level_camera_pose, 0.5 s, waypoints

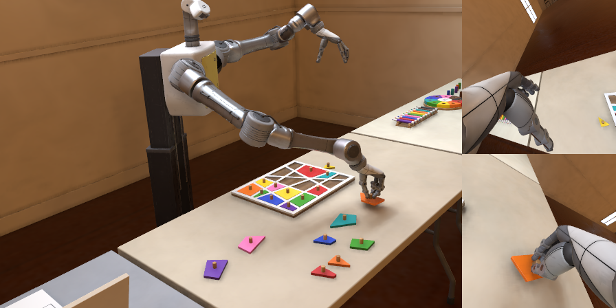R 480 841 1688, 0 100 0, 98 0 22, 5, tips 17 39 135, 26 60 136, 7 61 136, -11 44 67. L 432 416 2221, 0 100 0, -97 0 24, 104, tips 9 10 133, 25 -112 135, 7 -113 135, -11 -113 131. Base. Camera 892, -2 35 93, 100 7 0
R620710672500600500598500522005t500500500i500500500m500500500r500500500 L608604805500600500403500524104t500500500i500500500m500500500r500500500 B500500500

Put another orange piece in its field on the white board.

R610701688500600500594500467000t501505499i499498499m500497499
